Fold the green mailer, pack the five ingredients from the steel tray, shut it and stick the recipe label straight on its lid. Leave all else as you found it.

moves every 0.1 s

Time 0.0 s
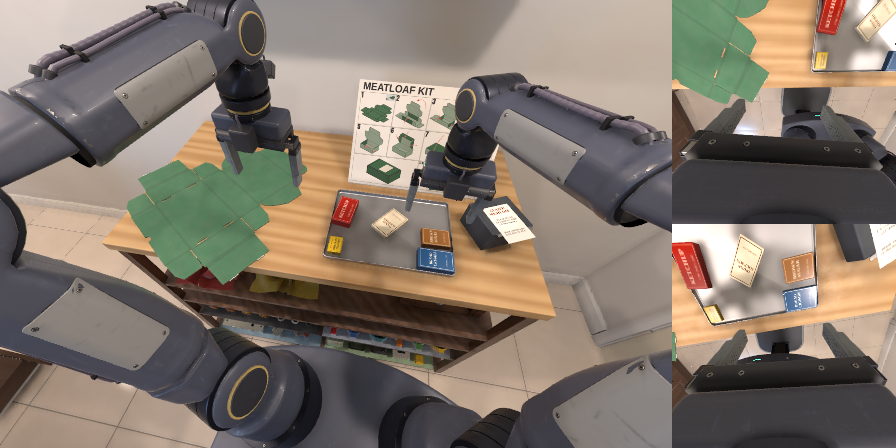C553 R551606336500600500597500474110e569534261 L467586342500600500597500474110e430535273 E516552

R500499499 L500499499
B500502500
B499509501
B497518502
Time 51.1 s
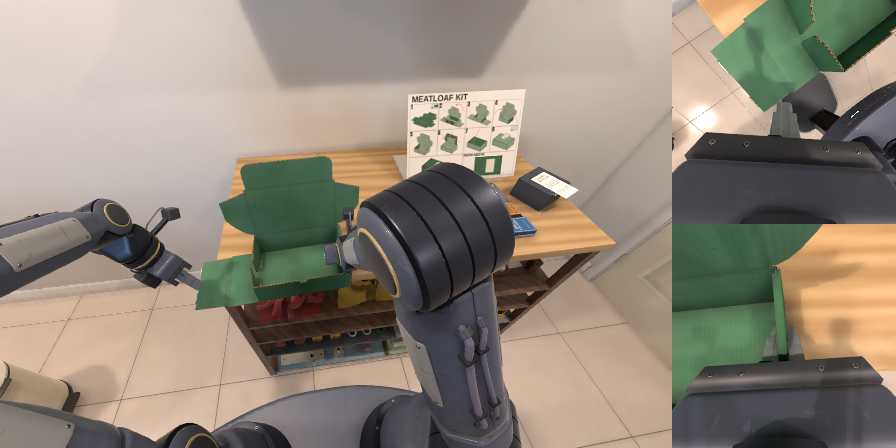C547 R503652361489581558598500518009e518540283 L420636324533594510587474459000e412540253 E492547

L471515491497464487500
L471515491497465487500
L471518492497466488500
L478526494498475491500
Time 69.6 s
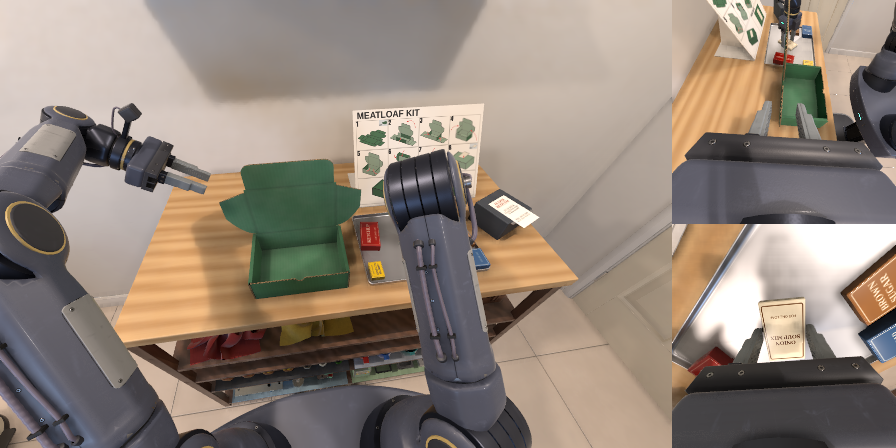C548 R557654379500600500586500449061e528558316 L428593363581557511515498401035e415552286 E492547

hold
R500500499500500500497
hold
R500500500500500500497
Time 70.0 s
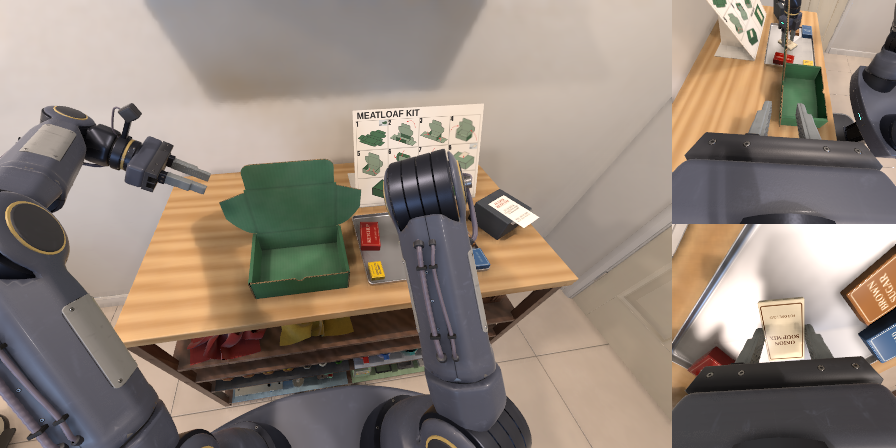C548 R557654379500600501586500449057e528557315 L428593363581557511515498401035e415552286 E492547

hold
hold
R501500499500500500497
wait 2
R500481499
R499462498500499500500e498488487
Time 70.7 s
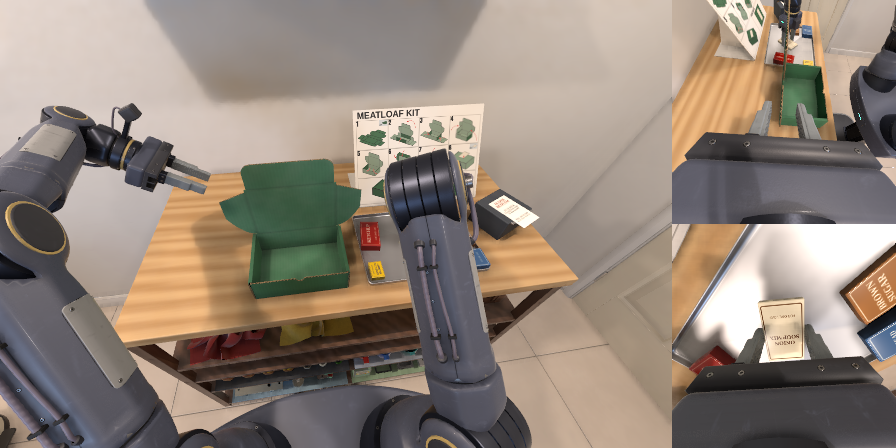C548 R556651379500600500586500449057e529556314 L428593363581557511515498401035e415552286 E492547

R494449493500496500500e498482479
R486446487500492500500e498478472
R472462475500488500500
R458483463499486500500
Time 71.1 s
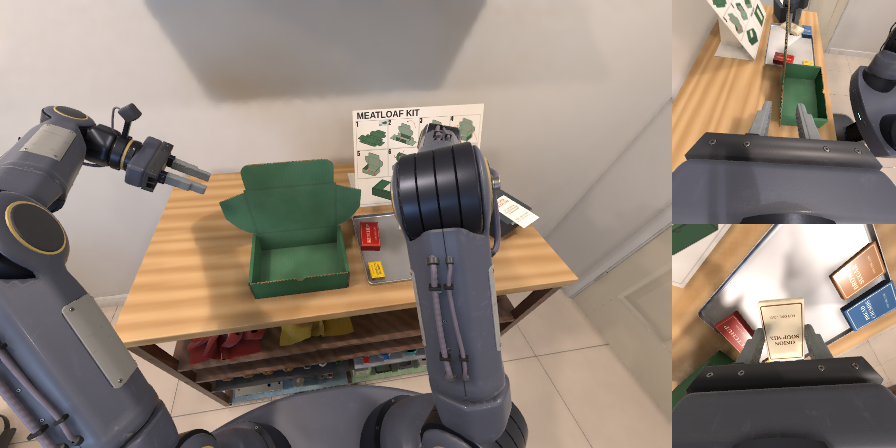C548 R550631373500600501592500460057e527546301 L428593363581557511515498401035e415552286 E492547

R450495460499486500500
R447499462500486500500e485487462
R444500470500485500500e482493471
R439500479500485500500e480499479
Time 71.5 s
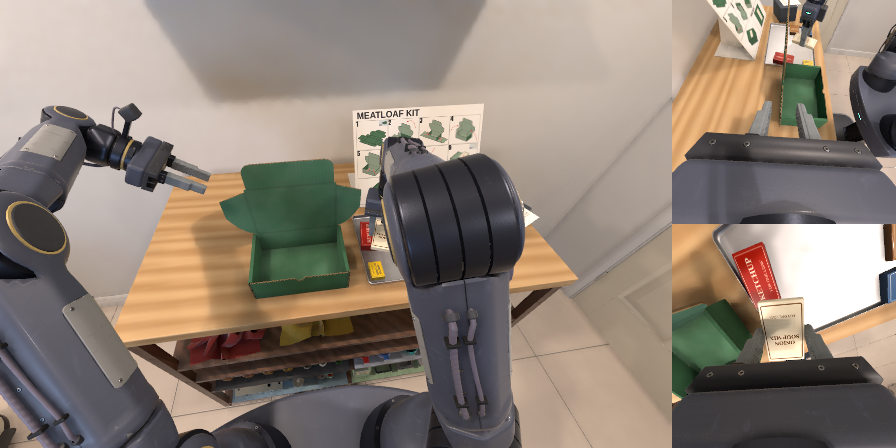C547 R526630357500600501598500481057e521540284 L428593363581557511515498401035e415552286 E492547

R437500487499486500500e479504489
R434500491499485500500e477508494
R434500493500485500500e475510496
R435500493500486501500e475512498
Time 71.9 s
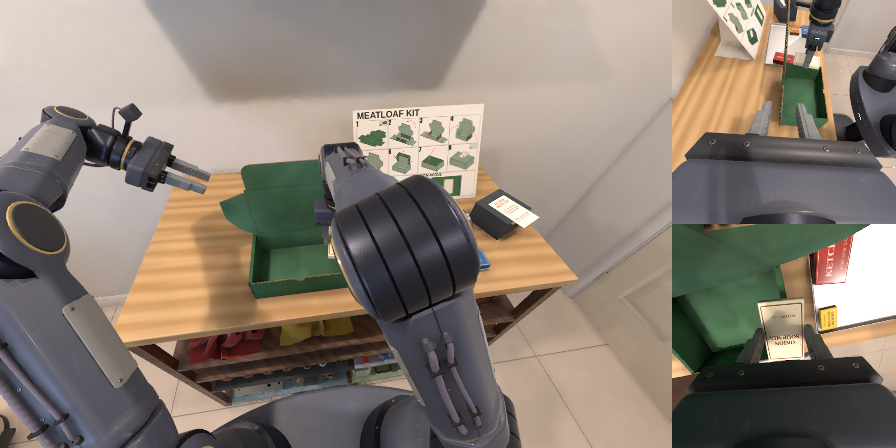C548 R498630353501600501600499503057e511543280 L428593363581557511515498401035e415552286 E492547

R437499492500490501500
R436502493500493501500
R445517494
R458534495
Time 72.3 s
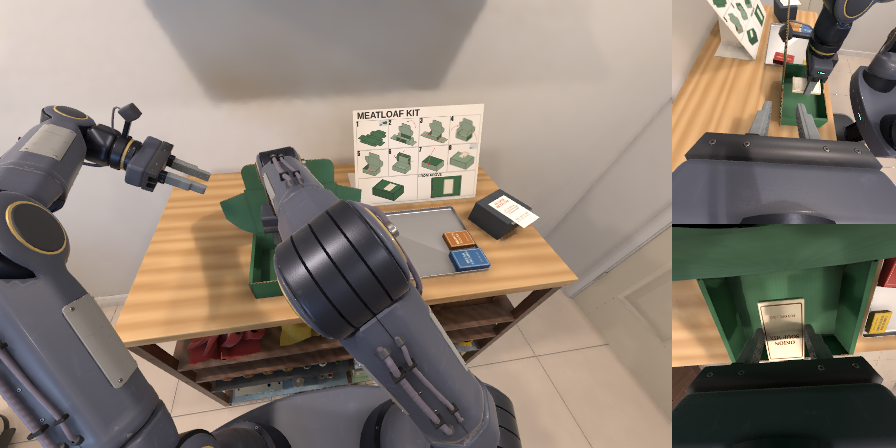C547 R471633349500600500599499515057e500550280 L428593363581557512515498401035e415552286 E492547

R478545498e475522509
R493548500
R501538500
R503522500500500500513
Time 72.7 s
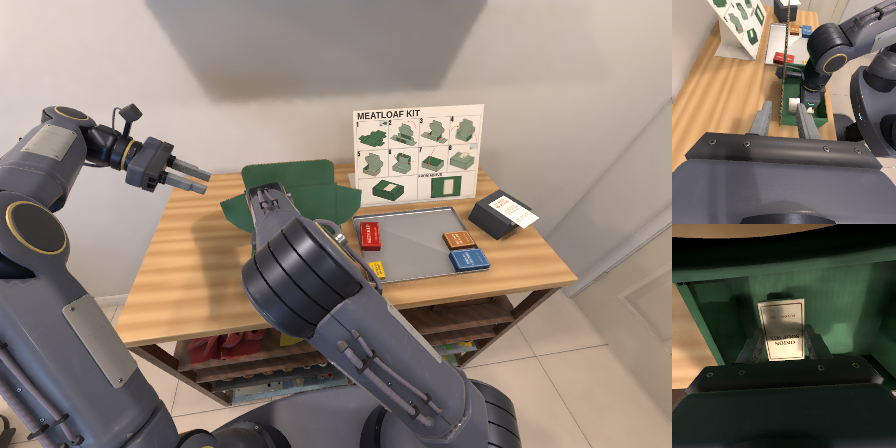C548 R464652349500600500599500514057e492558284 L428593363581557511515498401035e416552286 E492547

R502510499
hold
hold
R502500500
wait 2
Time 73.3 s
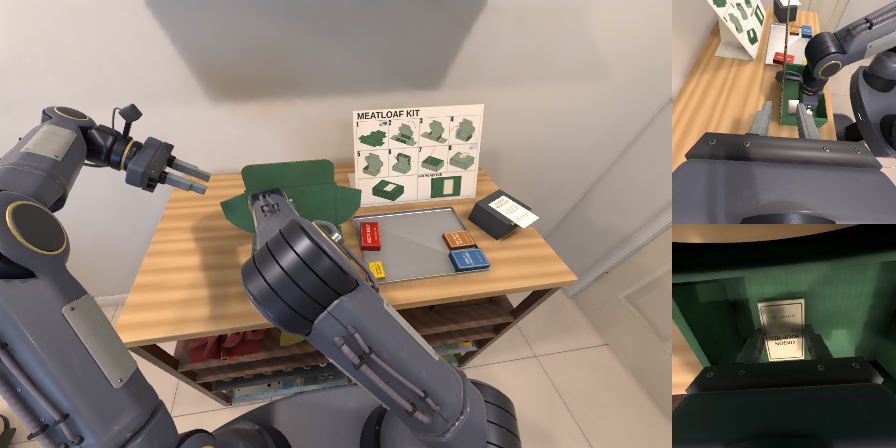C547 R465655349500600500599500515057e491559285 L428593363581557511515498401035e415552286 E492547

hold
hold
hold
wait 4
L502498499
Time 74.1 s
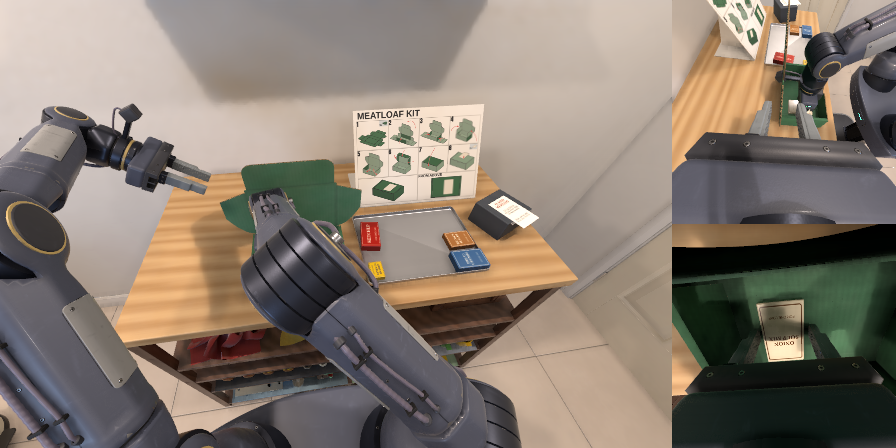C548 R465655349501600500599499514070e491559285 L428593363581557511515498401035e415552286 E492547

hold
hold
hold
R501479499
R502458499
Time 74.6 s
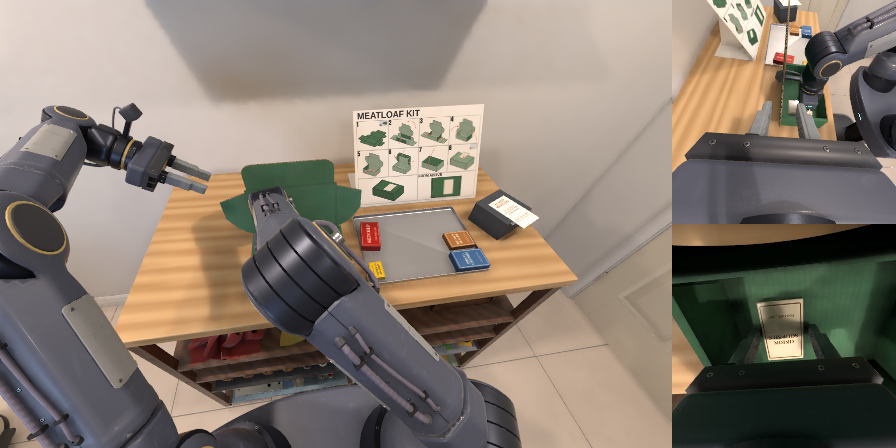C548 R465651349501600500599499514070e492558284 L429593363581557511515498401035e416552286 E492547

R509448499
R520448501e520481490
R538463503500499500500e524481493
R555483504500496500497e529480498
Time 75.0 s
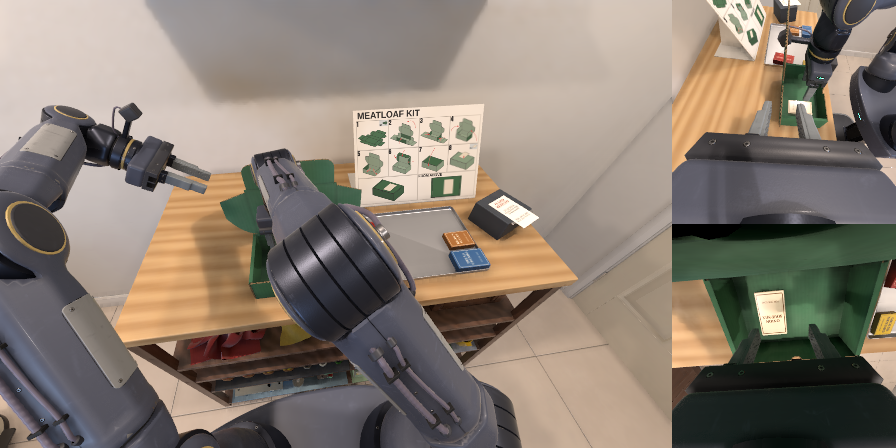C547 R474631350500600501599500515070e502548280 L428593363581557511515498401035e416552286 E492547

R563495505500487500500e534481504
R563498505500477500500e537483506
R563500504500473499500
R564500504500472499500
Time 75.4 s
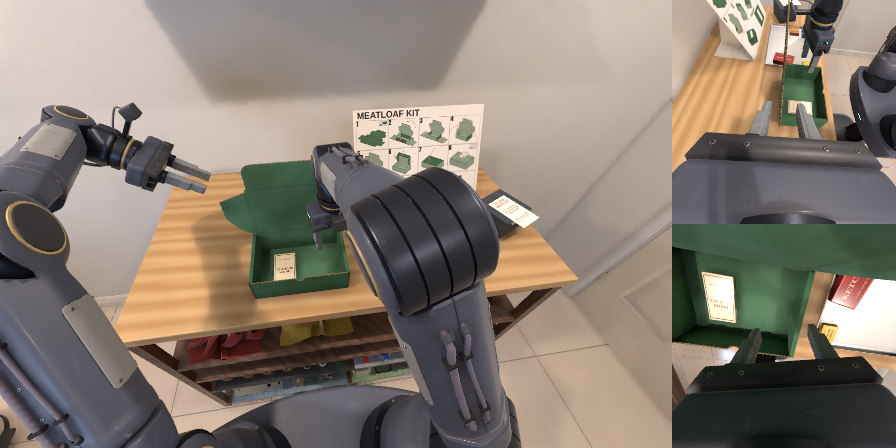C548 R501630353500600500590500544067e518540282 L428593363581557511515498401035e415552286 E492547

R563500506500472500500
R564500507500472499500
R563502509500472499500e533498510
R563503512500471499500e530501513
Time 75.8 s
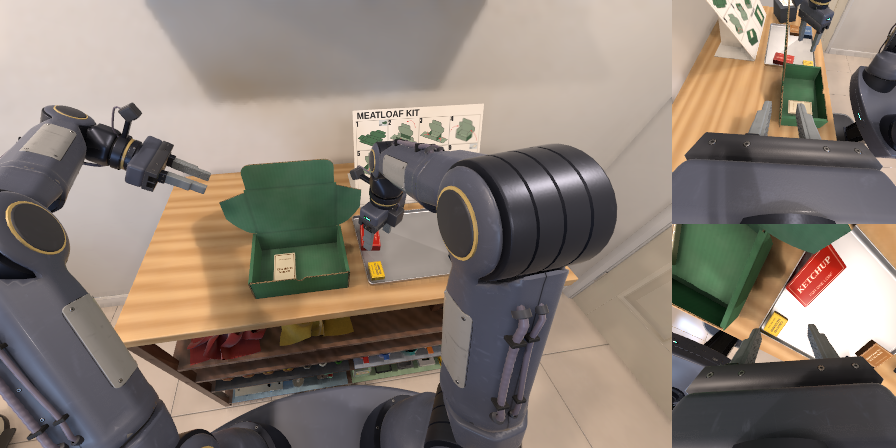C548 R528630356500600500564500577067e536537286 L428593363581557511515498401035e415552286 E492547

R562505514500472499500e529503516
R562505516501472500500e528505518
R562505516501471500500e526508519
R561505515500472499500e524510519
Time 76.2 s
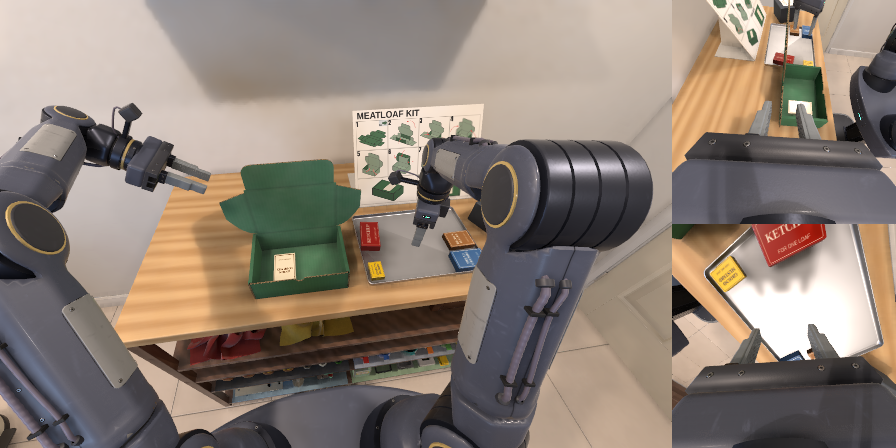C548 R555633364500600500526500597067e548539293 L428593363581557512515498401035e415552286 E492547

R561505515500472499500e524513521
R560505515501473500500e523514521
R556505514501480500500
R550505512500488500500
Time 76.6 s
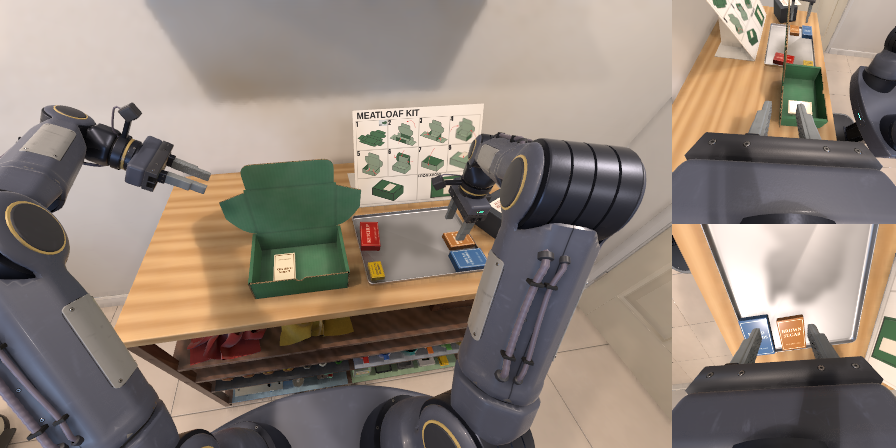C548 R581636371500600500488500599067e558545302 L428593363581557512515498401035e415551286 E492547

R529503507500494499500
R508500502
R500498499501500500500
hold
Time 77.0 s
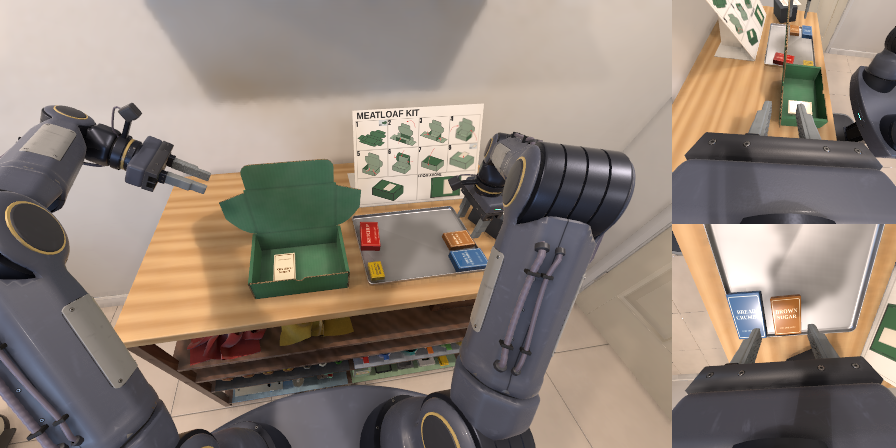C548 R589636373500600500483500599067e562548305 L428593363581557511515498401035e415551286 E492547

hold
hold
hold
R499499499 L499500498
hold
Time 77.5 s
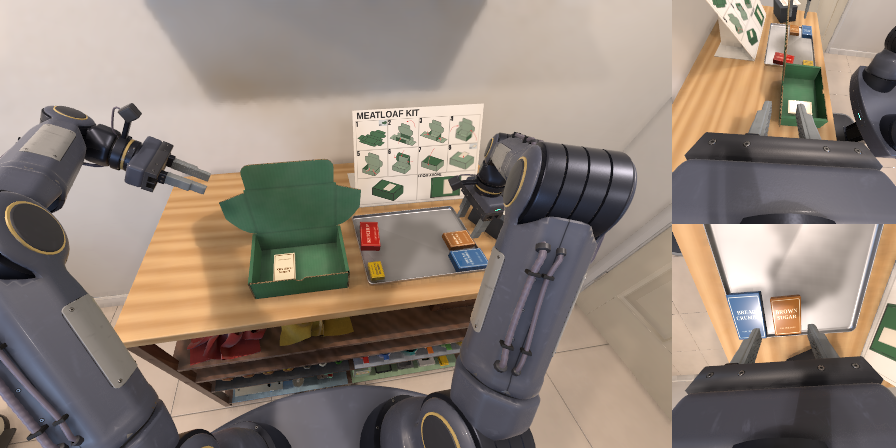C548 R589636373500600500483500599067e561548305 L428593363581557511515498401035e415551286 E492547

R499499499 L499499499
hold
hold
hold
R500516501
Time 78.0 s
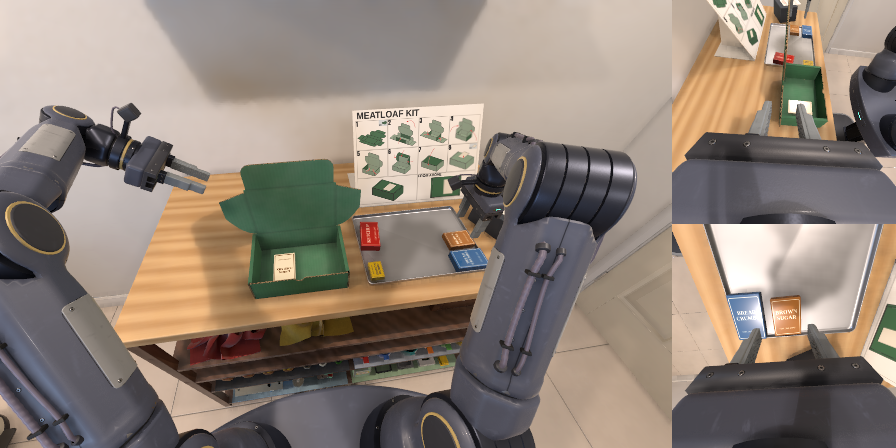C548 R589637373500600501483499599067e561548305 L428593363581557511515498401035e415552286 E492547

R500533502
R500536502
R500530501
R499522500
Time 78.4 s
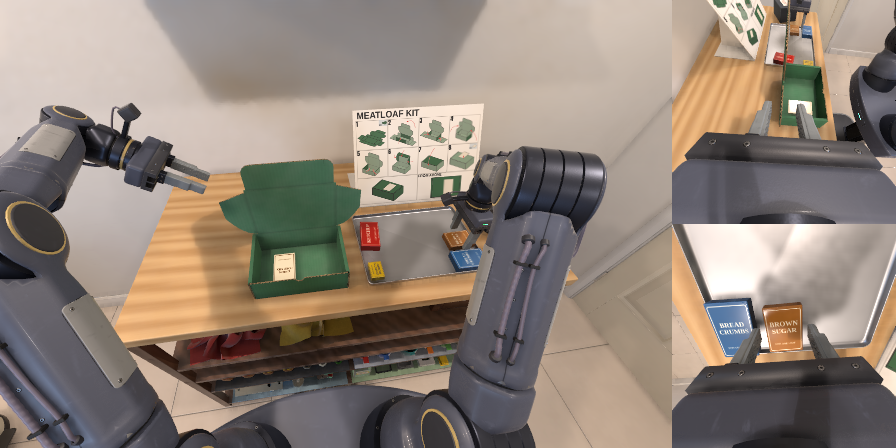C547 R589650375500600500483500599067e562553311 L428593363581557511515498401035e415552286 E492547

R500516499500500500497
R500517499
R500517499
R500517499503500501497
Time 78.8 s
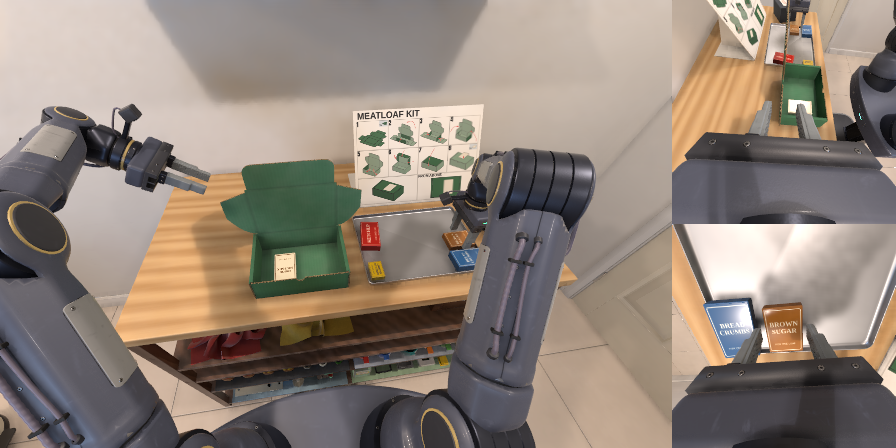C547 R589651375501600497483503599060e562554314 L428593363581557512515498401035e415552287 E492547

hold
R500516497503500501497
hold
R500513497503500501497
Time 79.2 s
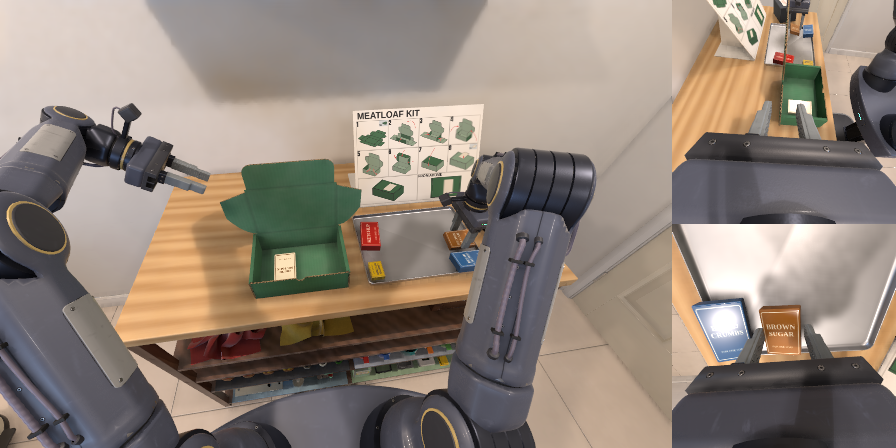C547 R589651375501600499483502599054e562554314 L428593363581557512515498401035e415552287 E492547

hold
R500513498502500501497
hold
R500513498502500501497
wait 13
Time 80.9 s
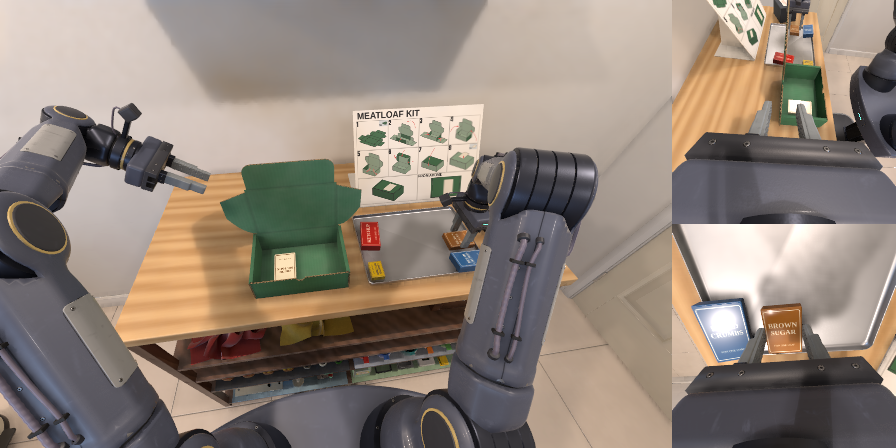C547 R589651375500600499483501599052e562554313 L428593363581557512515498401035e415552287 E492547

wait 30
L503500500
hold
hold
hold
hold
hold
hold
L502499500
hold
hold
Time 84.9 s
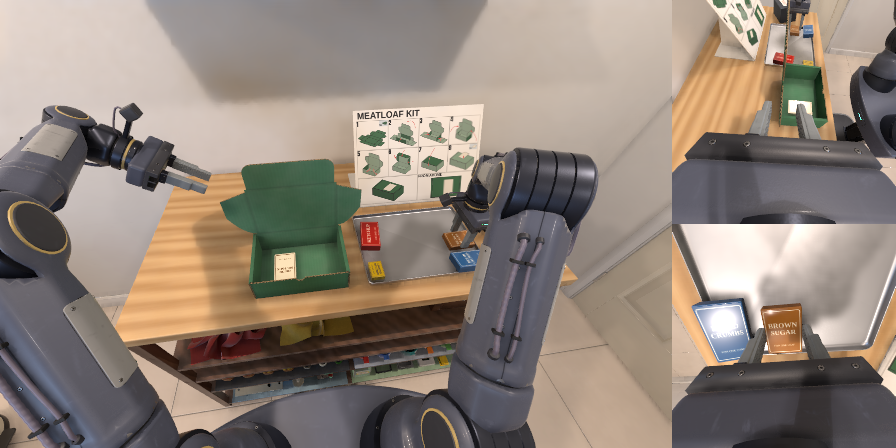C547 R589651375500600499483501599052e562554313 L428593364581557511515498401035e415552287 E492547

hold
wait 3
R500496498
R498478498502501500500e496489488
R488459495502508500497e490481480
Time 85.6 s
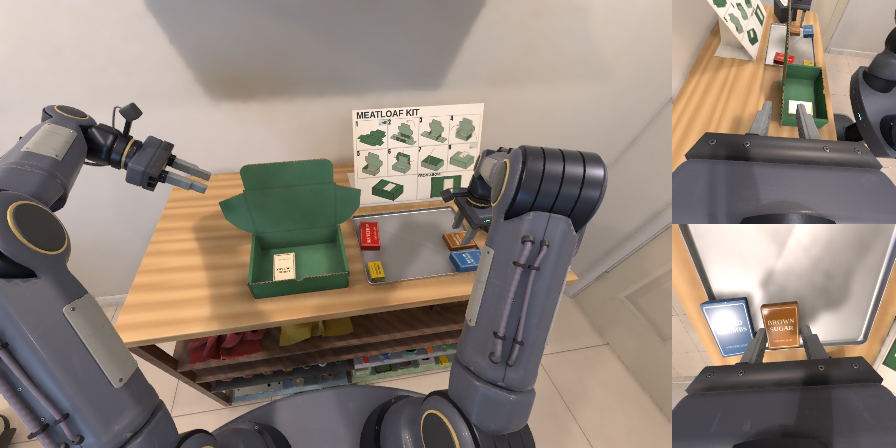C548 R587645374500600499485501599049e561552310 L428593363581557511515498401035e415552286 E492547

R475453490502516500500e485478475
R460467486501524500500
R449484484500529500497
R445493483500530500500
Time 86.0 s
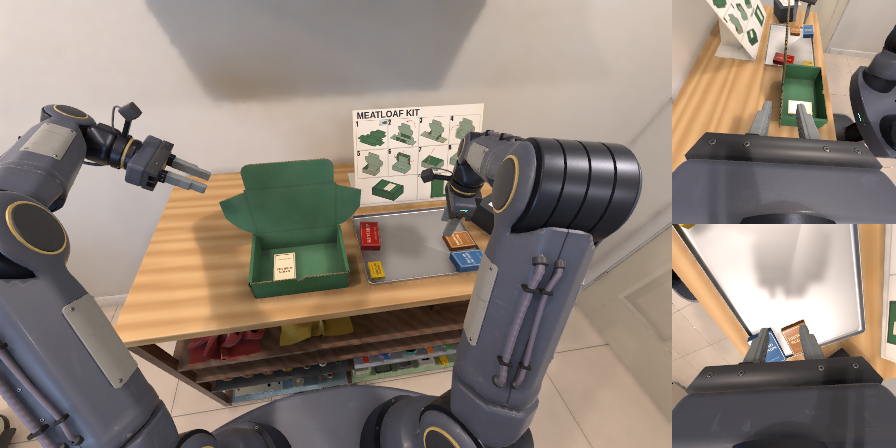C548 R569633368500600501523499597043e554543299 L428592363581557511515498401035e415552286 E492547

R443495482500531501497
R444495482500531501500e472491484
R445495483499531501497
R443496483499531500500
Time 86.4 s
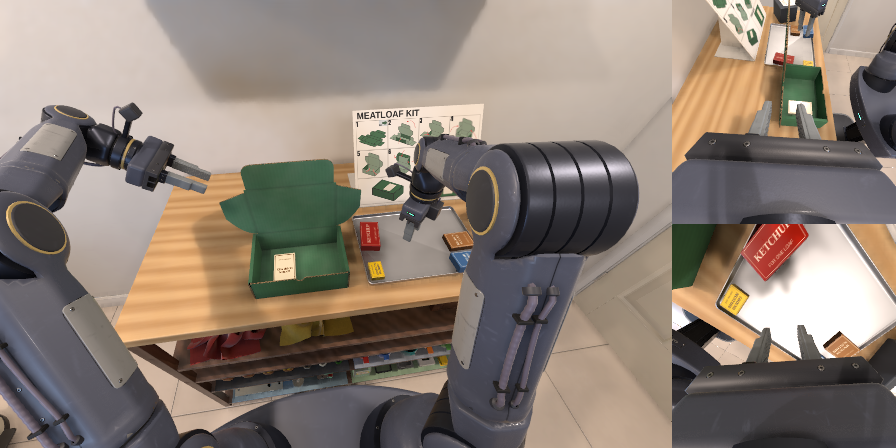C548 R544631361500600500564500577037e542538290 L428593363581557511515498401035e415552286 E492547

R444497483500531500497
R442497486500531501500e465500487
R443497489500531501497e460505490
R442499492500531500500
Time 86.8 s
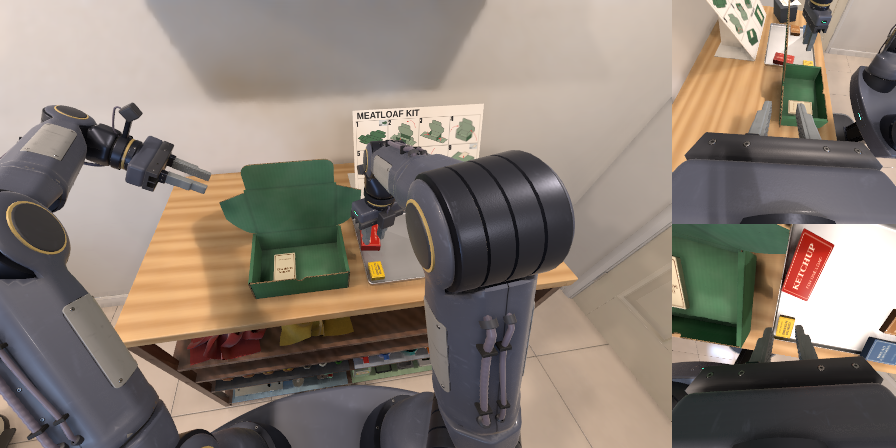C548 R519630355501600501592499539031e527538284 L428593363581557511515498401035e415552286 E492547

R442500494500529500497
R441500495500520501500
R442504495500509501497
R450520495500503501500e468517503
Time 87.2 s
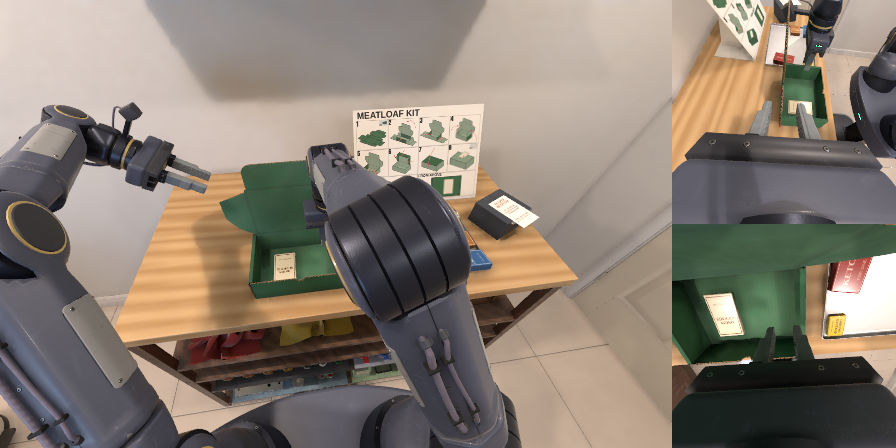C547 R493631353501600501599499515025e512543281 L428593363581557511515498401035e415552286 E492547

R463537496500501501497e470519509
R480546498e477519513
R496545500500500501497e486516515
R502535500
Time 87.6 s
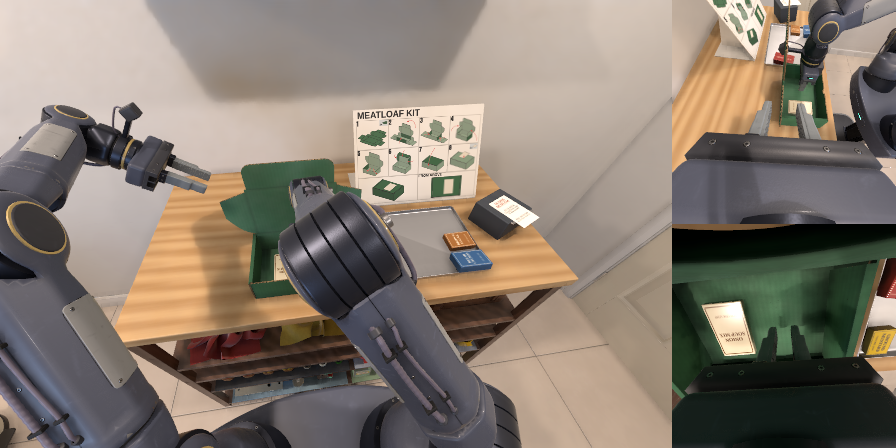C548 R486651352501600500599499514019e501551285 L429593363581557511515498401035e415552286 E492547

R502521499500500501540
R501509499500500500540
R501502499501499500540
R501499499501499500540
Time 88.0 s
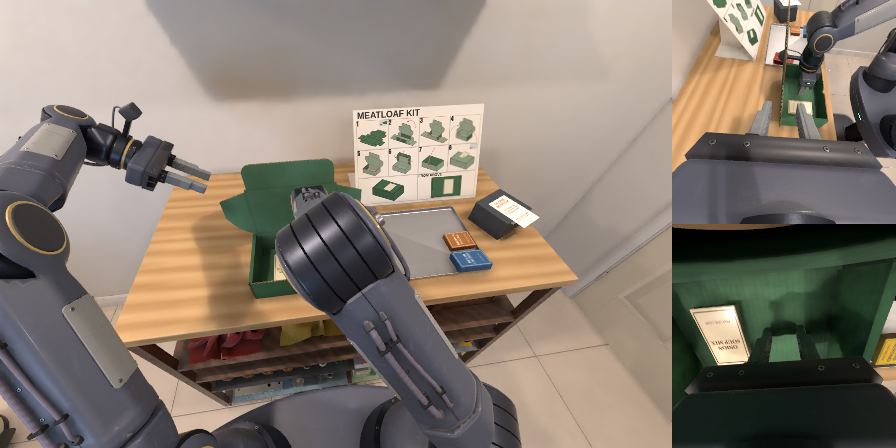C548 R486655352500600501599500515042e500553287 L428593363581557511515498401035e415552286 E492547

R501499499500500500532
R501499500
hold
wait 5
R503500499
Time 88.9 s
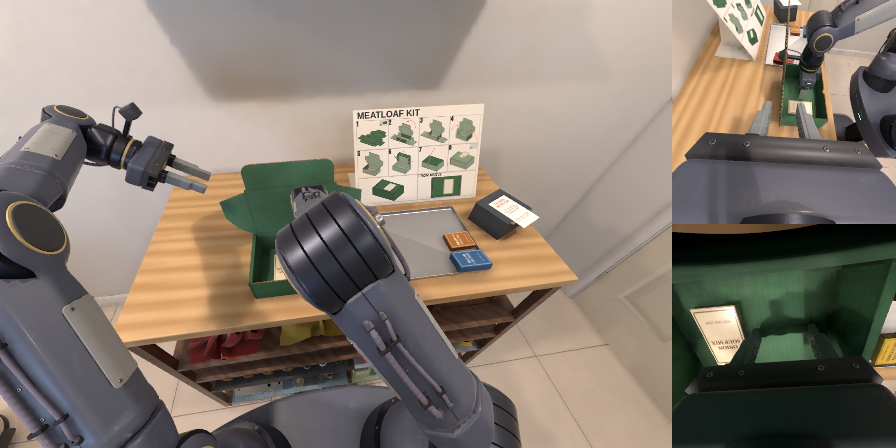C548 R486654352500600500599499514067e500553287 L428593363581557511515498401035e415552286 E492547

hold
hold
hold
R501480499
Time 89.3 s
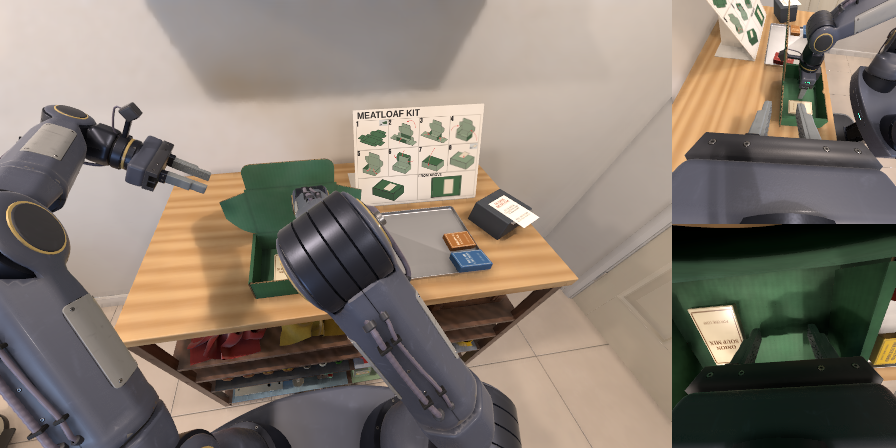C548 R486655352500600500599499514067e500553287 L428593363581557511515498401035e415552286 E492547

R502460499
R508448499
R518450499500499500500e520483487
R537465500500494500500e525483493
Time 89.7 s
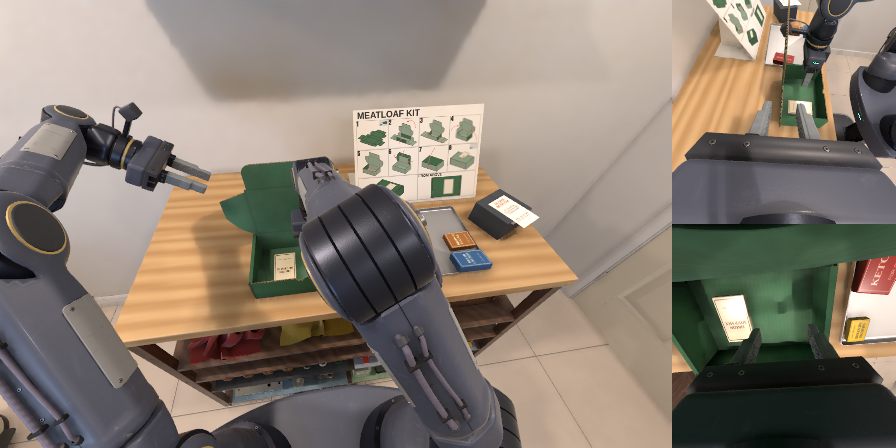C548 R490635352500600501599500515067e508545281 L428593363581557511515498401035e415552286 E492547

R553485500500488500507e531484500
R560498501500480500500
R560502501500473500500
R559503500500471499500
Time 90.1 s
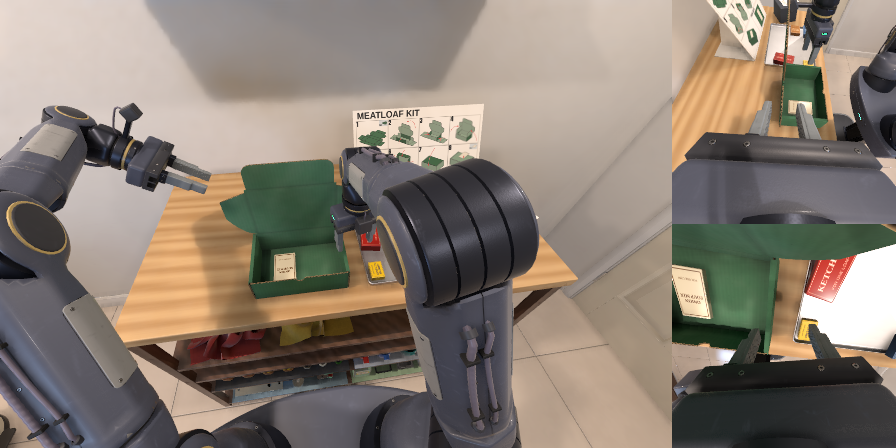C548 R514632353499600501590500543074e524539282 L428593363581557511515498401035e415552286 E492547

R558503500500471499500
R557503500500470499500e535496506
R559503501500469499500e534498506
R558503500500470499500e533500505
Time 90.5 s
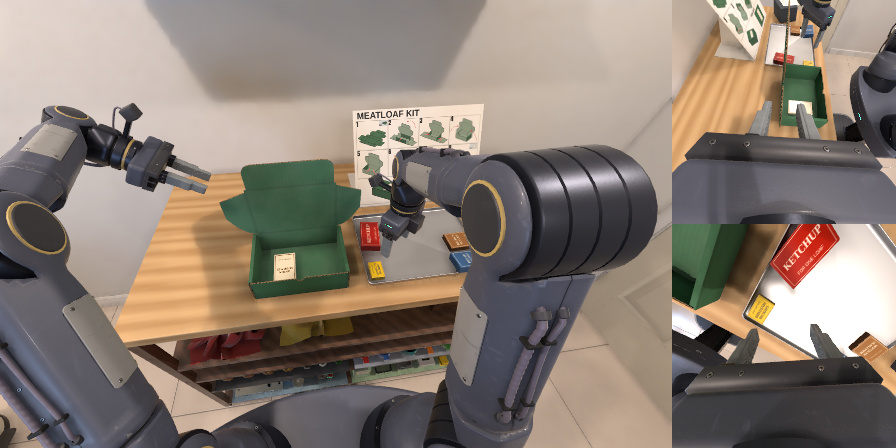C548 R539633354500600500562500579074e541536285 L428593363581557511515498401035e415552286 E492547

R557503500500471500500e531502505
R558503500500470500500e529503506
R559503501500469499500
R558503501500470499500
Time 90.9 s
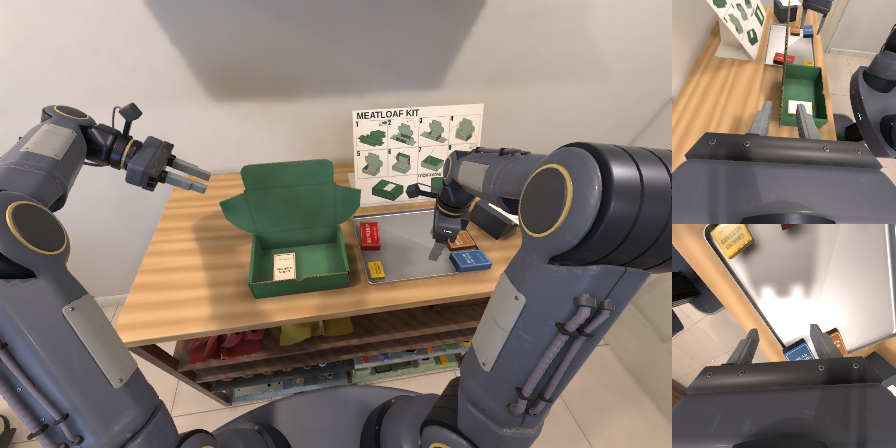C548 R564635355500600500521500598074e554537287 L428593363581557511515498401035e415552286 E492547

R558503500500471500500
R555502500501477500500
R549502500501485499500
R529501500500493499500
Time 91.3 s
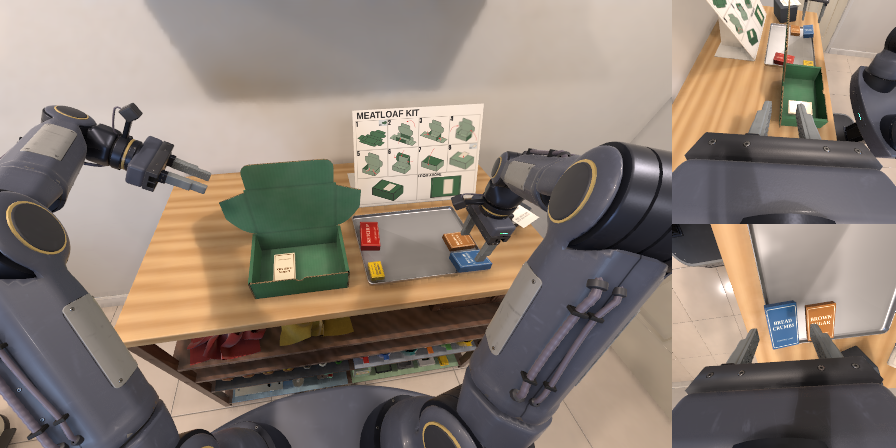C548 R588636355500600500487500599074e563540291 L428593363581557511515498401035e415552286 E492547

R509500500
R500499499
hold
hold
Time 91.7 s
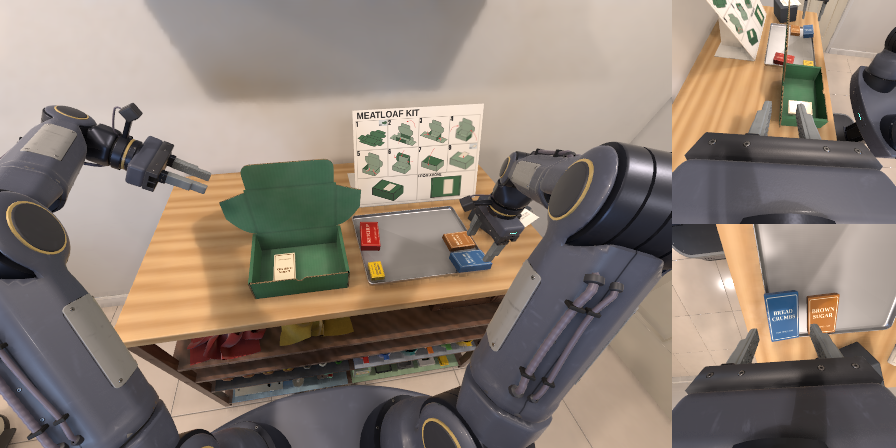C548 R590636355500600500486500599074e564540291 L428593363581557511515498401035e415552286 E492547

hold
L499499498
R499499499
hold
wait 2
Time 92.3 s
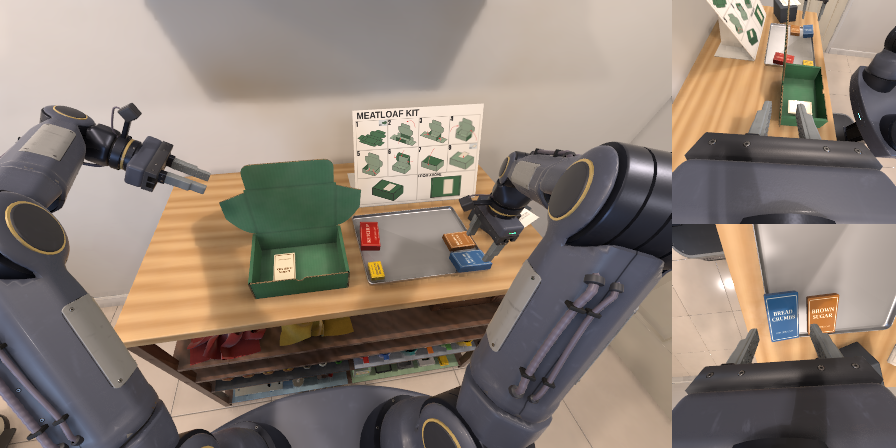C548 R590636355500600500486500599074e564540291 L428593363581557511515498401035e415552286 E492547

R500501498501517500536e493500504
R500502498501535500500
R499502497500541501500
R500503497500541501500
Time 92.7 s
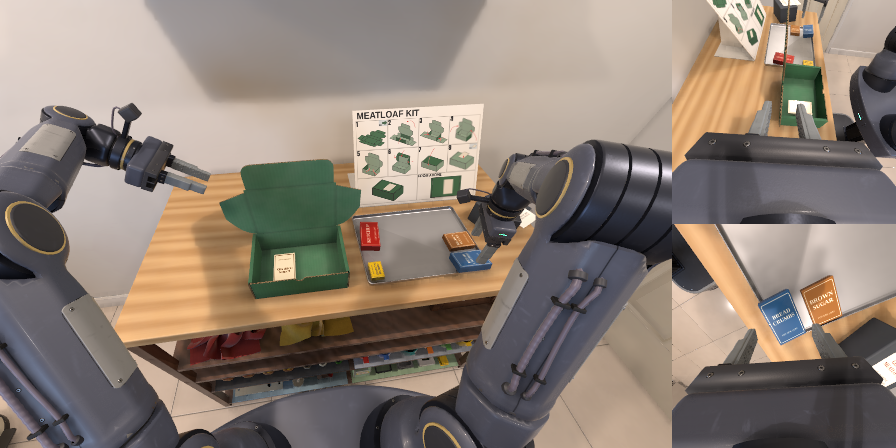C548 R590637355500600501527499596087e561540292 L428593363581557511515498401035e415552286 E492547

R500502497500541500500
R500502498500542500500e485502508
R500502498500541500500
R500502497500541500500
